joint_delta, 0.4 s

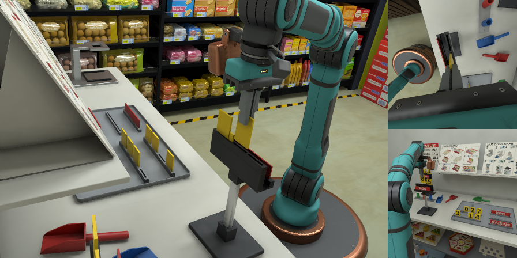R joints -5 8 69 0 103 112, 709 54 348, 0 1 -100, 95 -30 0, 3. Camera 1313 384 678, -70 -53 -48, -64 76 10

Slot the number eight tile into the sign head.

R501501509498496498497
